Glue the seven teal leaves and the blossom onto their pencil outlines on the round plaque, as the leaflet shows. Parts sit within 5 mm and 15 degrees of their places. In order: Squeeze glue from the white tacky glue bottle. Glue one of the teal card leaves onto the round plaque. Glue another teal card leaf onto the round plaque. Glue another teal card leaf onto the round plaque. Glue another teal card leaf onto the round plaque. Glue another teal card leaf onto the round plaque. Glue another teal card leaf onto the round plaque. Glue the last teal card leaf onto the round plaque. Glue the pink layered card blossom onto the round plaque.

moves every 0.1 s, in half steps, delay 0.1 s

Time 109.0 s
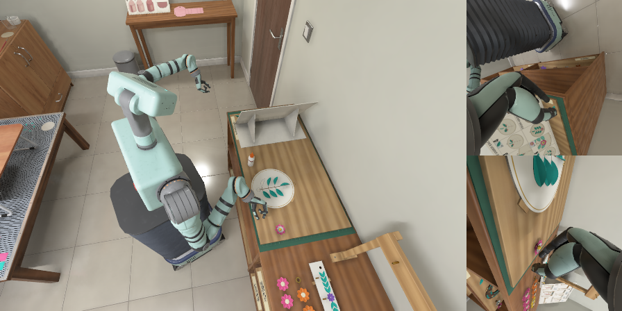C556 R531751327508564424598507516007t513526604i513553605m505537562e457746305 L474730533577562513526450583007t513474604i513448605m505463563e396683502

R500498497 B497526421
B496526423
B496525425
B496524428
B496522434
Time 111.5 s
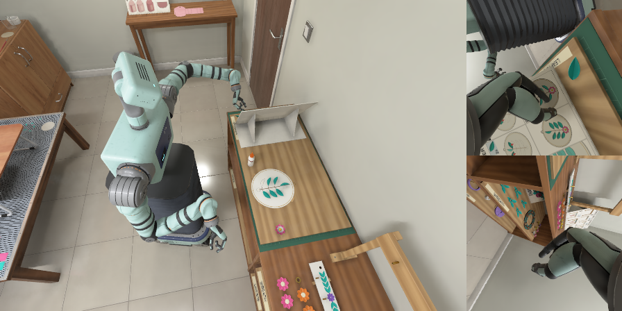C556 R482751298466564431592507461007t513526604i513553605m505537562e410746316 L521744505571564470555476580007t513474604i513448605m505463563e435688523

L437534509480484510500
L451526507484488508500
L473514503
L491502499
hold
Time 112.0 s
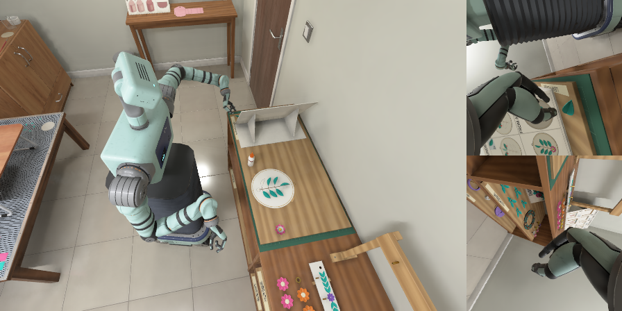C556 R482751298466564431592507461007t513526604i513553605m505537562e410746316 L506753508570564469545495589007t513474604i513448605m505463563e425692523

hold
hold
hold
L512510494499504502500
L525524489499510502500
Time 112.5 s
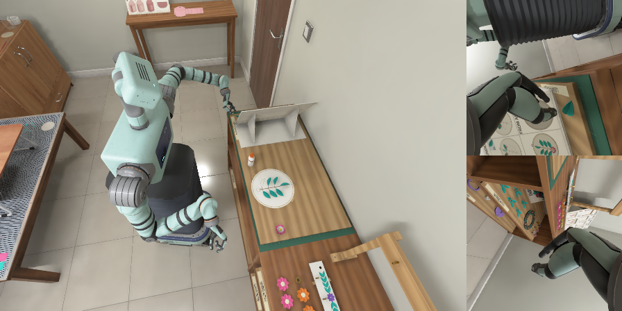C556 R482751298466564431592507461007t513526604i513553605m505537562e410746316 L506754507569565468546495589007t513474604i513448605m505463563e425692523

L529528487502514501500
L524522487502512501500
L516516492500508500500
L507510493500506500500
L503504495
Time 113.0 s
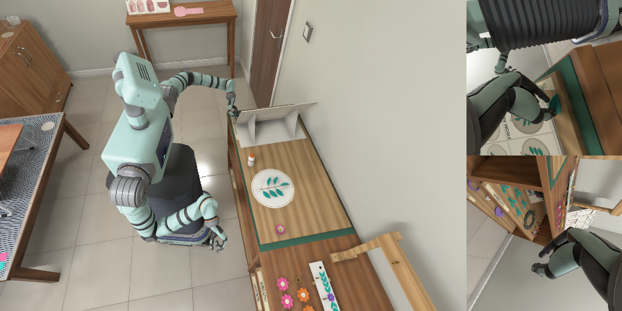C556 R482751298466564431592507461007t513526604i513553605m505537562e410746316 L513761504565565461555496584007t513474604i513448605m505463563e436698520

L500498497
hold
Lt500497500i500501500
Lt500495500i500503500
hold
Lt500496500i500503500
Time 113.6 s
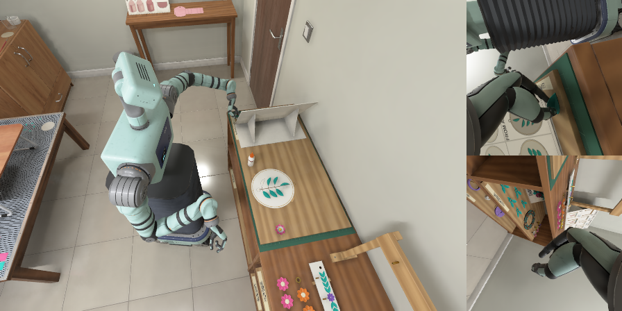C556 R482751298466564431592507461007t513526604i513553605m505537562e410746316 L513761504565565460555496583003t513471604i513449605m505463563e438699519

Lt500496500i500504500
Lt500496500
Lt500496500i501504500
Lt500496500i501504500
Li501504500
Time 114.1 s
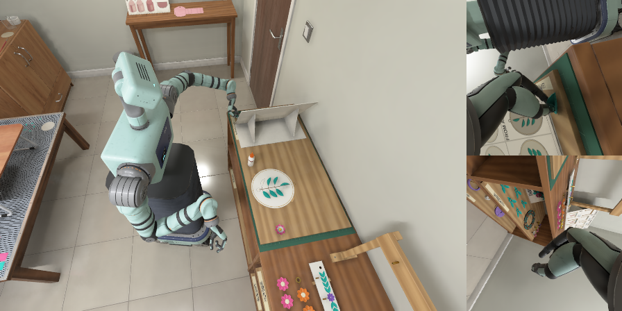C556 R482751298466564431592507461007t513526604i513553605m505537562e410746316 L513761504565565461555496583000t513466605i514454605m505463563e438699519

Lt500498499i500501499
Lt500495498i500505498m500500498
Lt501495498m500500497
Lt501494498
L497494498m500500497
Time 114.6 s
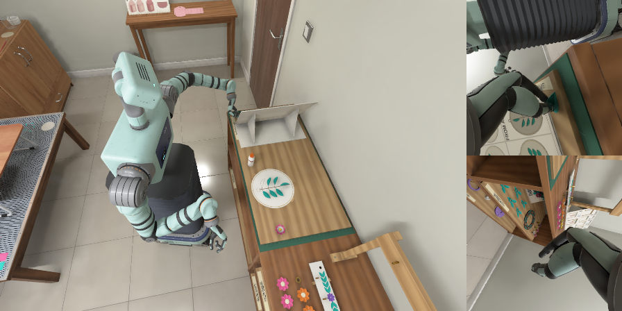C556 R482751298466564431592507461007t513526604i513553605m505537562e410746316 L513761504565565461555496583000t513465604i514455605m505463561e438699519

L486482495i501505498
L469468488498498503500m500500497
L444464472494496508500e437474516
L421470456492494511500
L416472442488492516500
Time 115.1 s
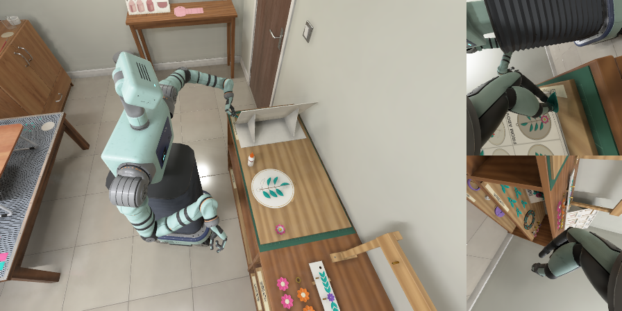C556 R482751298466564431592507461007t513526604i513553605m505537562e410746316 L507756501563567461553499584000t513465604i514455605m505463557e429695522

L423472432484490518500
L437474420482488519500
L452476409480486520500
L471476400478484521500
L486478396476482520500
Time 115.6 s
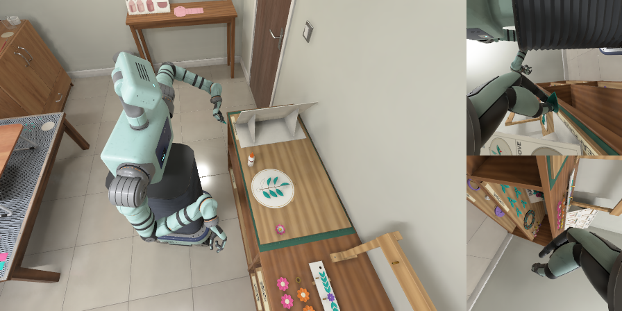C556 R482751298466564431592507461007t513526604i513553605m505537562e410746316 L488750481556572459542518589000t513465604i514455605m505463557e412688523

L497480394478480516500
L507482394480480515500
L516482396480480515500
L523482396479478512500
L529484398481478509500
